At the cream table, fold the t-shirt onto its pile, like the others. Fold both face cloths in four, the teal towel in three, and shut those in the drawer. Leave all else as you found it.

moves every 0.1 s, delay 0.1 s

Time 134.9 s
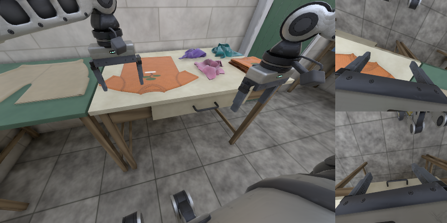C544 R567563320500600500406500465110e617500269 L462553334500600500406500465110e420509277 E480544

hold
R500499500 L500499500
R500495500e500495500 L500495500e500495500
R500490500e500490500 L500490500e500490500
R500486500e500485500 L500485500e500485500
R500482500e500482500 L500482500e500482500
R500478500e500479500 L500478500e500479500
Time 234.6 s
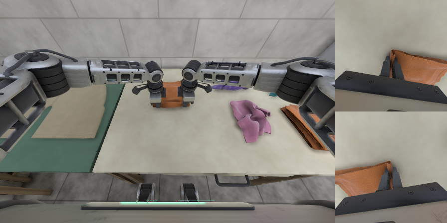C552 R523613349500599511502511401009e580541303 L487614348500599511498489599008e428538305 E500552

R500504500
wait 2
R501498502499501500500 L499498503498500500500
R501490505498501500500 L499490506
R500480509498501500500 L499479510497501500500
R499471510498501501500 L500470512
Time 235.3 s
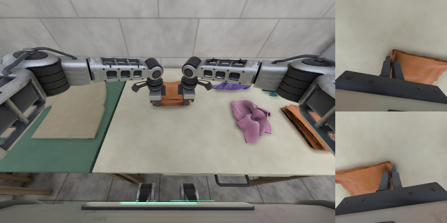C552 R523609351501600509501509400008e579539304 L487609349500600508498492600007e429536305 E500552

R500466509498501501500 L500466511498501500500
R500466508497501500500 L499466509497501501500
R499466505 L499466506
R499466502498500500500e498481502 L499466503498500500500e500480500
R499465500 L498465501
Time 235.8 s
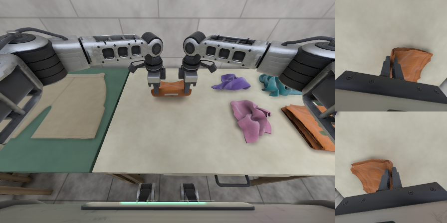C552 R522590354500600505500505400008e577530305 L486590353500600504500496600007e431527306 E500552

R499464500 L497464500
R498464499 L497464499
R497464498 L497464499
R496466497 L497466499
R496468496 L496468498
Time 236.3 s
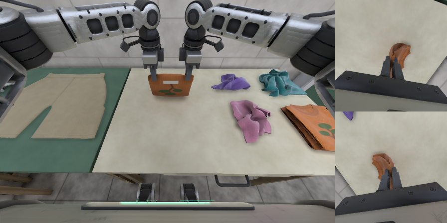C552 R521571353500600504500504400008e576522305 L485571353500600504499496600007e429518305 E500552

R496470494e500483497 L496471495
R497473491 L497473492e494484495
R497475484 L497475485501501500500e491484495
R497477477501500500500 L496476478e486486493
R496478471 L496478471e483488492
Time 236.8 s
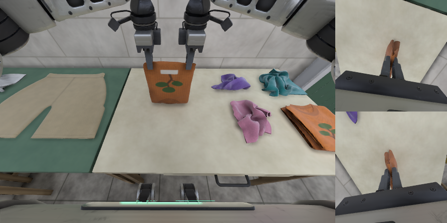C552 R519556346500600505500505400008e578513303 L483556347500600505500495600007e425510302 E500552

R496481469 L496480468e483488491
R497485473500500500500 L497485472500500500500
R498490479 L498491479
R499495489 L499496489
L499499497
